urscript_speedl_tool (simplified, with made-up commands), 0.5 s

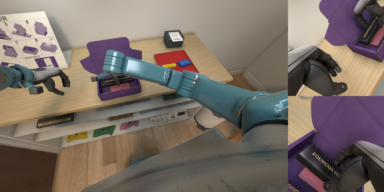R -139 455 388, 0 100 -1, -26 1 96, 37, tips 16 20 124, 22 72 125, 4 73 125. L -337 382 279, 0 100 0, -10 0 -100, 26, tips 15 -26 125, 21 -67 125, 4 -67 126. Base. Camera 528, 0 85 53, 100 0 0

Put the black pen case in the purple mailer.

right: speedl(in_tool([0.000, 0.002, 0.071, -0.01, 0.00, -0.01]), a=5)
right: rq_move(196)
right: set_thumb([0.000, 0.000, 0.000])
right: set_index([0.000, 0.000, 0.000])
right: set_middle([0.000, 0.000, 0.000])
left: speedl(in_tool([0.000, 0.000, 0.000, 0.00, 0.00, 0.00]), a=5)
left: rq_move(186)
left: set_thumb([0.000, 0.000, 0.000])
left: set_index([0.000, 0.000, 0.000])
left: set_middle([0.000, 0.000, 0.000])
set_base([0.000, 0.000, 0.000])
